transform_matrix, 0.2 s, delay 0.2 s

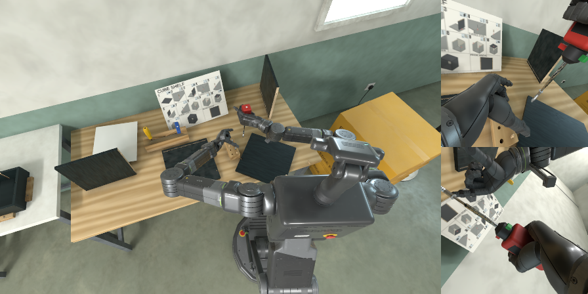R 541 210 1094, 97 23 -3, -23 97 -1, 0, tips 16 35 120, 21 51 122, 5 44 119, -12 48 120, -28 96 106. L 489 250 902, 18 -80 -58, -97 -22 0, 72, tips 15 12 123, 15 -106 124, 6 -44 75, -10 -40 66, -21 -39 60. Base. Camera -244 328 2033, 51 0 -86, -2 -100 -2
right matrix: -0.025 -0.228 0.973 0.541 -0.020 0.973 0.228 0.210 -0.999 -0.014 -0.029 1.094; gripper: 0.000; thumb: 0.016 0.035 0.120; index: 0.021 0.051 0.122; middle: 0.005 0.044 0.119; ring: -0.012 0.048 0.120; little: -0.028 0.096 0.106
left matrix: 0.130 -0.975 0.181 0.489 -0.562 -0.223 -0.796 0.250 0.817 0.002 -0.577 0.902; gripper: 0.072; thumb: 0.015 0.012 0.123; index: 0.015 -0.106 0.124; middle: 0.006 -0.044 0.075; ring: -0.010 -0.040 0.066; little: -0.021 -0.039 0.060
base: 0.000 0.000 0.000

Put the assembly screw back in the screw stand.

right matrix: -0.031 -0.228 0.973 0.541 -0.018 0.974 0.228 0.207 -0.999 -0.011 -0.034 1.094; thumb: 0.019 0.066 0.106; index: 0.019 0.028 0.110; middle: 0.005 0.043 0.119; ring: -0.012 0.047 0.120; little: -0.029 0.096 0.107
left matrix: 0.131 -0.975 0.180 0.490 -0.565 -0.223 -0.794 0.248 0.815 0.002 -0.580 0.902; index: 0.016 -0.106 0.123; little: -0.022 -0.039 0.060
base: -0.021 0.040 0.071
